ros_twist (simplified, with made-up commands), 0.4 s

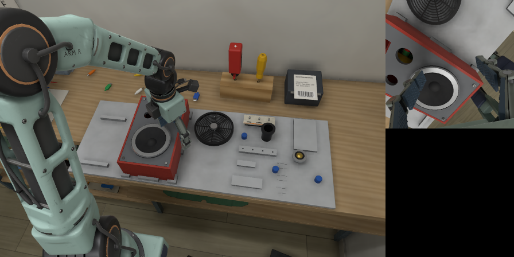R 407 -59 149, 0 0 -100, -65 -76 0, 102. Base. Camera -47 -259 862, 55 17 -82, 17 -98 -9

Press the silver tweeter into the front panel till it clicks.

twist: {linear: {x: 0.018, y: -0.234, z: -0.031}, angular: {x: 0.00, y: 0.01, z: 0.00}}
gripper: {position: 0.058}
cmd_vel: {linear: {x: 0.000, y: 0.000}, angular: {z: 0.000}}
